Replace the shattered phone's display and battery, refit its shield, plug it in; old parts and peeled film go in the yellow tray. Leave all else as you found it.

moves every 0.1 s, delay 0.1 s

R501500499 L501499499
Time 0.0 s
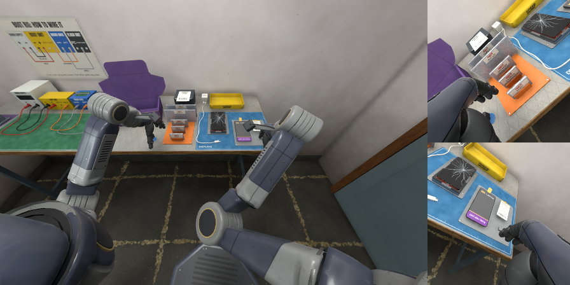C548 R548605340500600500514500599096t515488623i521606624m504606625r487607622l472604602e505602273 L441607356500600500486500401096t515512623i521394624m504394625r487393622l472396602e403608284

R501497499 L501497499
R501492499e500492500 L501492499e500492500
R501488499e500488499 L500488499e500488499
R500490498e500491499 L500489498e501490499
hold
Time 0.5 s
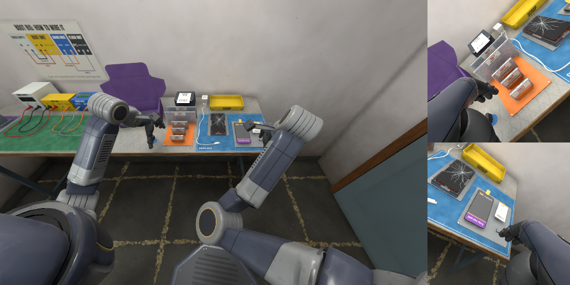C548 R548605340500600500514500599096t515488623i521606624m504606625r487607622l472604602e505602273 L441607356500600500486500401096t515512623i521394624m504394625r487393622l472396602e403608284

R501500499
L501500500
hold
hold
B501500500
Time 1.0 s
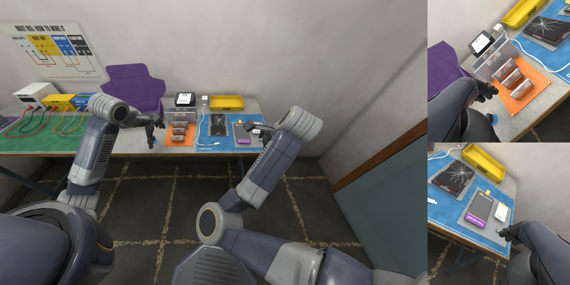C548 R548605340500600500514500599096t515488623i521606624m504606625r487607622l472604602e505602273 L441607356500600500486500401096t515512623i521394624m504394625r487393622l472396602e403608284

B507499502
L501499499 B516497505
B525496507
B533495509
B541494511
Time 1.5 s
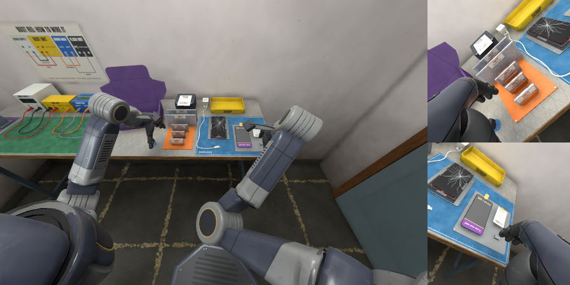C548 R549605340500600500514500599096t515488623i521606624m504606625r487607622l472604602e505602272 L441607356500600500486500401096t515512623i521394624m504394625r487393622l472396602e403608283

B547493513
B552492515
B555492516
B557492516
B558492516
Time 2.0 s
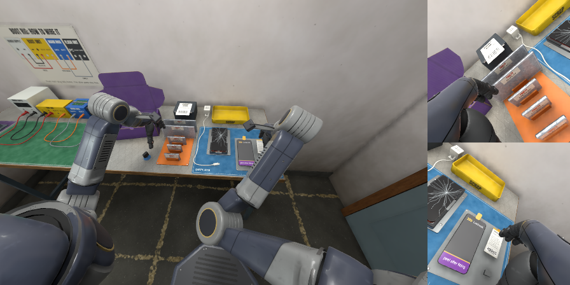C548 R548605340500600500514500599096t515488623i521606624m504606625r487607622l472604602e504602270 L441607356500600500486500401096t515512623i521394624m504394625r487393622l472396602e403608282

B557492516
B554492515
B549493514
B544493513
B537494511
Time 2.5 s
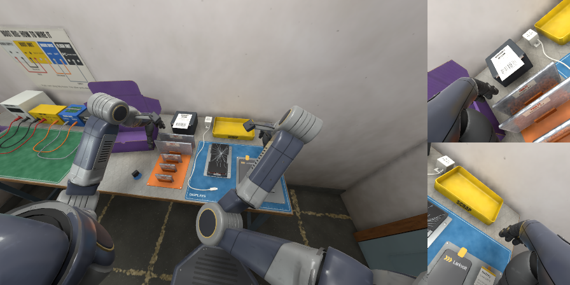C548 R548606339500600500514500599096t515488623i521606624m504606625r487607622l472604602e504602270 L441607355500600500486500401096t515512623i521394624m504394625r487393622l472396602e402608281

B530495508
B521497506
B512498503
hold
hold
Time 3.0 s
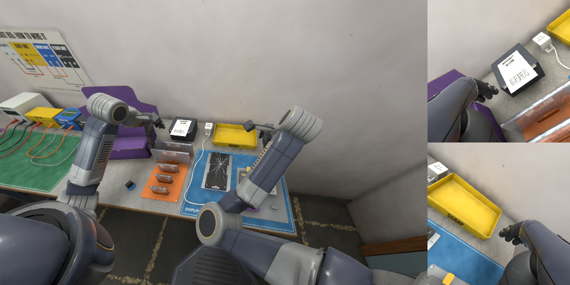C548 R548605339500600499514500599096t515488623i521606624m504606625r487607622l472604602e505602271 L441607355500600500486500401096t515512623i521394624m504394625r487393622l472396602e403608282

hold
hold
hold
R501500500
R500497500501500500500
